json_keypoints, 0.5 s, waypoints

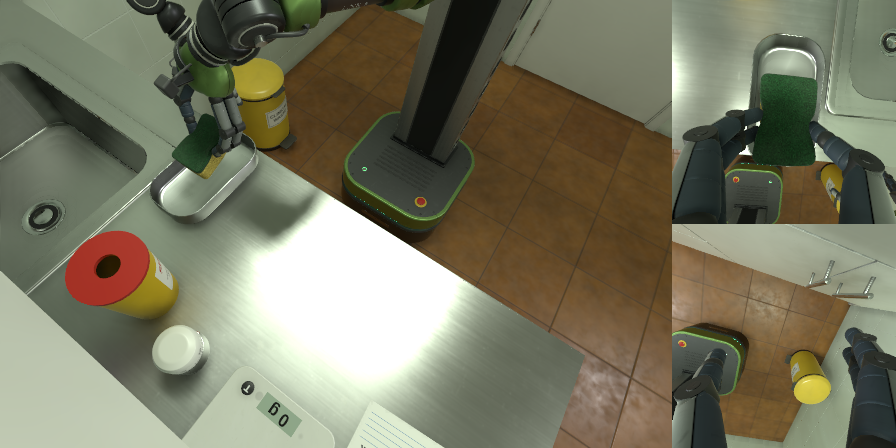R 563 -398 824, 5 -2 -100, 38 -92 3, 126, tips 0 -75 146, 12 74 147, -12 74 147. L 739 -159 1000, 34 0 -94, 1 -100 0, 47, tips 0 33 146, 12 -31 147, -12 -31 147. Camera 943 226 1467, -38 -23 -90, -58 82 3
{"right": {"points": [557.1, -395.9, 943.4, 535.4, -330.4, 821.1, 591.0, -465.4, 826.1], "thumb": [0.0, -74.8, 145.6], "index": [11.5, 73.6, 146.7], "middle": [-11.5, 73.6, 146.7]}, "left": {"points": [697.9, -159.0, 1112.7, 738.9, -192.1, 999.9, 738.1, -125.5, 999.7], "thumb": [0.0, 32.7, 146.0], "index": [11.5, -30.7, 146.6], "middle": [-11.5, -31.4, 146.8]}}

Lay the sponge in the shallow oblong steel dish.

{"right": {"points": [556.9, -395.7, 943.4, 535.3, -330.3, 821.0, 590.9, -465.3, 826.2]}, "left": {"points": [698.6, -158.5, 1098.3, 739.2, -184.4, 985.4, 739.0, -132.7, 985.3], "thumb": [0.0, 28.4, 145.4], "index": [11.5, -27.6, 146.1], "middle": [-11.5, -27.1, 146.5]}}
